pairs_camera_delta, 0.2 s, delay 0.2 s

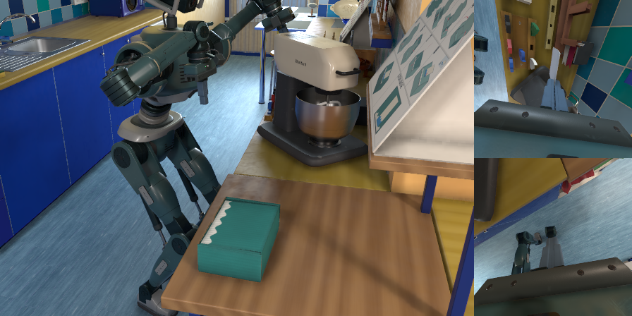R -102 -178 1497, 9 92 38, -47 38 -80, 0. L 192 -420 1785, 44 86 25, 84 -31 -44, 0. Base. Camera 658, 1 -91 -42

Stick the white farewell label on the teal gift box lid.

R: position x=+0 y=+0 z=+0 | L: position x=-69 y=+34 z=+3 rotation rx=+2.4 ry=+8.0 rz=+10.0 | base forward=+0 left=+0 turn_left=+0.0
